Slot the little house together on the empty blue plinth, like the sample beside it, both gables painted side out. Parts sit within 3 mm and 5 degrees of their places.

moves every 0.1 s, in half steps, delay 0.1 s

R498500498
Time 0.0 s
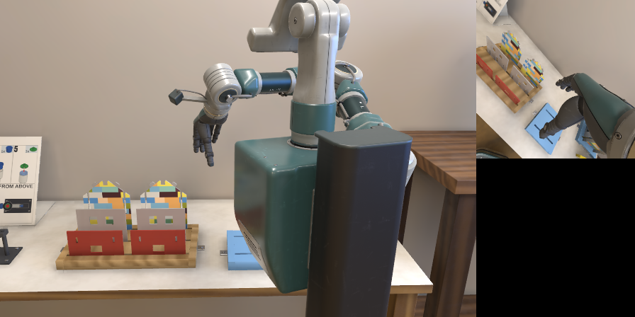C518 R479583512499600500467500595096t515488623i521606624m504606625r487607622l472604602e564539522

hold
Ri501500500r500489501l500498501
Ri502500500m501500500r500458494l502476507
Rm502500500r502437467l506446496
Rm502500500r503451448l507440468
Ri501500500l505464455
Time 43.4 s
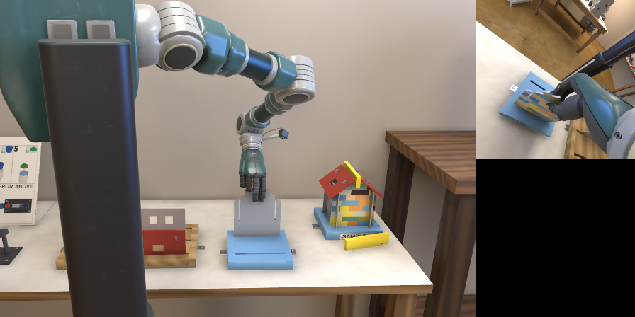C518 R515626544501600498504498400000t515540624i525553625m505553624r490540558l479540553e532535505

R500500498t502514495i498494498m500494497
R500502498t501500500i500499500m500499500
Rt500499500i500501500m500501500
R498500498t500499500i500502500m500502500
R498498496t500499500i500503500m500503500
R498494496t500498500i500503500m500503500
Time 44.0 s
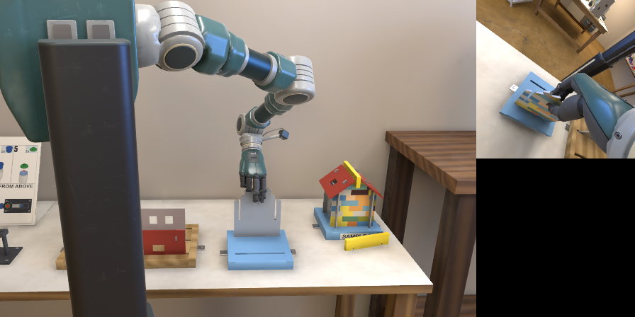C518 R515626544501600498504498400003t515537624i525555626m505555624r490540558l479540553e532535506

R498488496t500492500i500509500m500509501r500500502l500500502
R498478498t500487500i499513500m501514501r500500504l500498503
R498462498i499511500m501511501r500499504
R498446498t500493500r500500502l501499503
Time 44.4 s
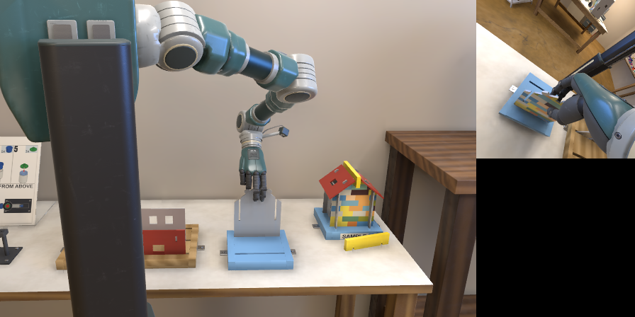C518 R515623544501600498504498400024t515528624i524567626m505567625r491540561l479539556e533534505

R498434496r500500502
R496430498500502500500m501501500r500500502
R482432495500508500500r500500502l500500501
R464440495500518500500
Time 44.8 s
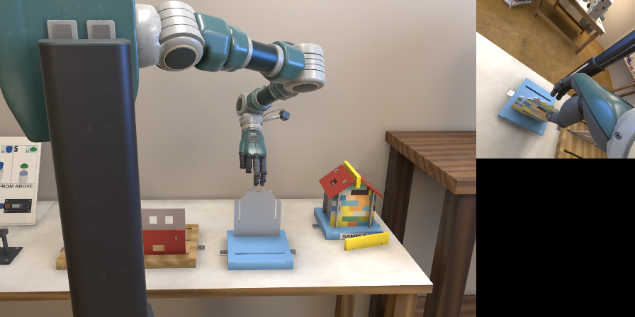C518 R515609544501600498503498400032t515523624i524570626m506570626r491540564l479538558e537528503

R438460494500532500500r499501502l500501501
R414480491500546500500
R398492488500554502500l500501501
R392496488500558502500
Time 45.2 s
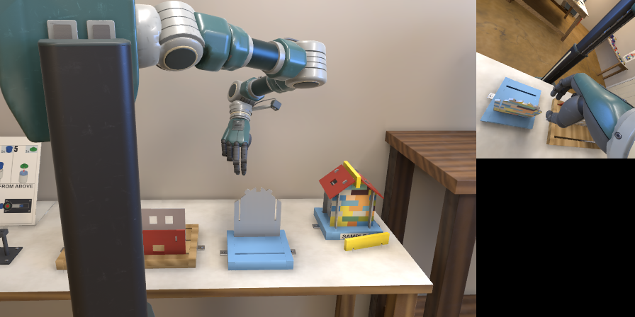C518 R501602542500600498477498403032t515523624i524570626m506571626r490540566l479539559e537525502

R390500488500560502500e496504504
R392500488500560500500
R392498488500560500500
R392498488500560502500
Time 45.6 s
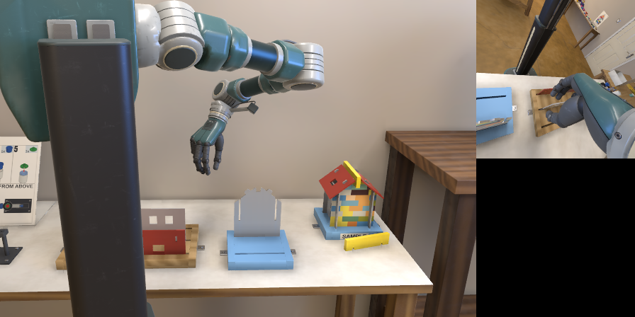C518 R478602540499600497438497421032t515523624i524570626m507571626r490541566l479539560e536527503

R402498492502560502500
R414496495502560500500
R428494501502560500500
R438490506502562500500
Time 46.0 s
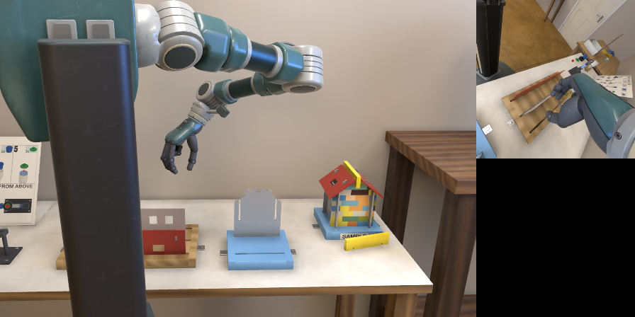C518 R458601539498600497411497455032t515523624i524570626m507571626r490541566l479539560e536528503

R446490508504562500500
R448488508504562500500
R450488508502564498500
R448488508502564498500
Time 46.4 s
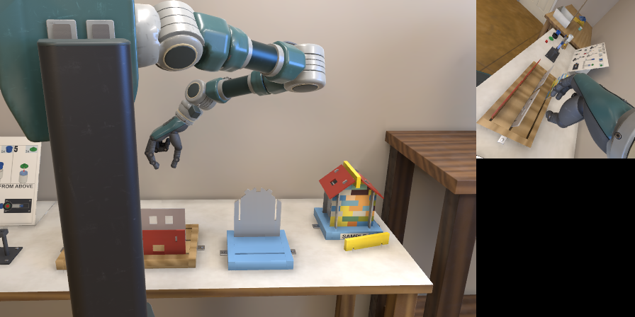C518 R447599542498600500400498499032t515523624i524570626m507571626r490541566l479539560e537528502

R446488508502562498500
R446488508500562498500e481520517
R450488508500560500500e475526519
R456488508502556500500
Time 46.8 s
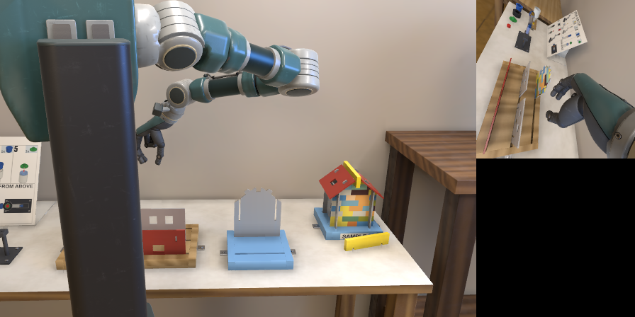C518 R436596544499600500409499542032t515523624i524570626m507571626r490541566l479539560e534530505

R466490507502542500500
R478494503500528500500
R490496502500514500500
hold
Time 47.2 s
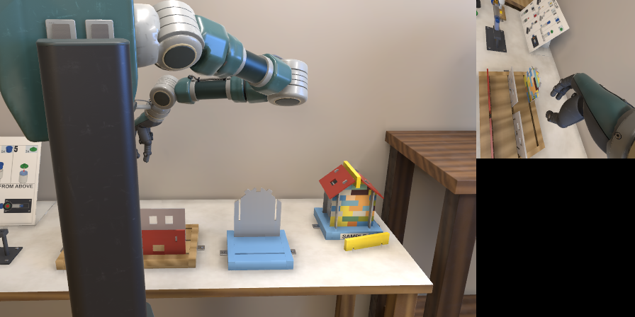C518 R430595546499600500424499565032t515523624i524570626m507571626r490541566l479539560e529537508

hold
R498500496
hold
hold
R498500496
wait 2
B499504500
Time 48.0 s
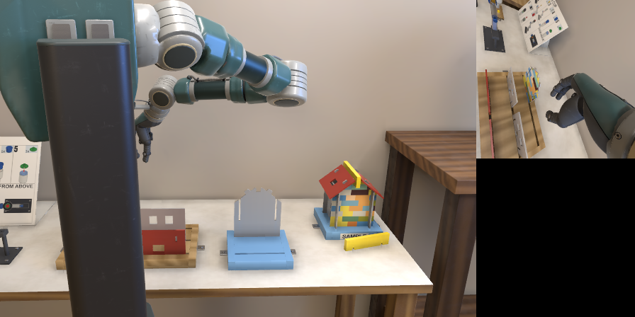C518 R430595546499600500424499565032t515523624i524570626m507571626r490541566l479539560e529538508

B497516501
B495532501
B493546502
B492553502
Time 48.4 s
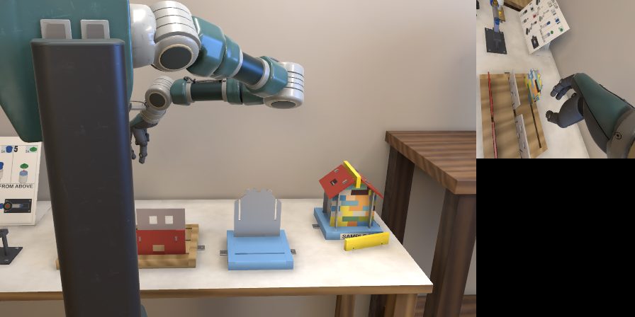C518 R426595543499600500424499565032t515523624i524570626m507571626r490541566l479539560e523538505

B491553502
B493545501
B495531501
B498514501
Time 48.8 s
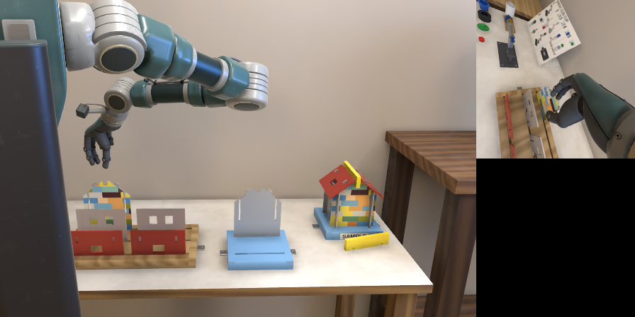C518 R404595530500600501424499565032t515523624i524570626m507571626r490541566l479539560e504538494

R508502502500500500500
hold
hold
R494498494
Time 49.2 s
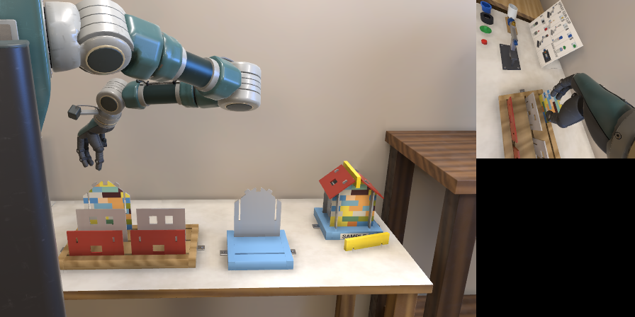C518 R402595529499600500424499565032t515523624i524570626m507571626r490541566l479539560e501537492

hold
hold
hold
hold
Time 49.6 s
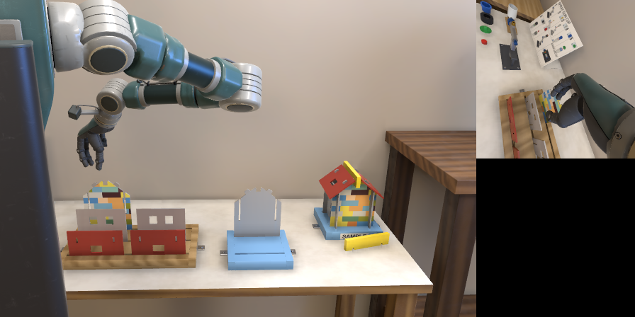C518 R401595529500600500424499565032t515523624i524570626m507571626r490541566l479539560e500538493

hold
hold
R494502504502508498500
R489508514506518494500
